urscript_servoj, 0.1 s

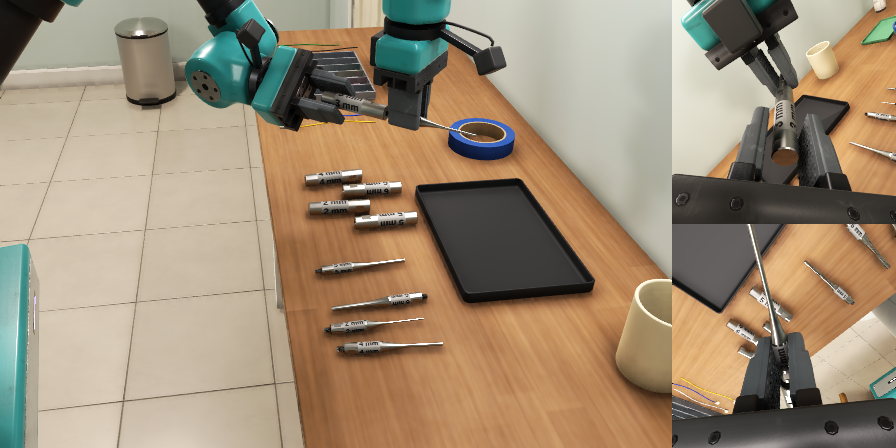R joints -31 44 84 -19 64 91, 642 25 196, 0 1 -100, -76 -65 -1, 11. L joints 7 31 120 114 60 153, 577 103 190, 64 -77 0, -58 -48 -66, 27. Camera 303 -650 545, 28 78 -56, 94 -34 1
servoj([-0.5424, 0.7650, 1.4680, -0.3275, 1.1094, 1.5859]) # right
rq_move(224) # right
servoj([0.1216, 0.5474, 2.0873, 1.9831, 1.0537, 2.6685]) # left
rq_move(181) # left

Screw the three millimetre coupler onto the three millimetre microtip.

servoj([-0.5421, 0.7649, 1.4664, -0.3247, 1.1106, 1.5839]) # right
rq_move(254) # right
servoj([0.1208, 0.5458, 2.0868, 1.9814, 1.0487, 2.8474]) # left
rq_move(195) # left
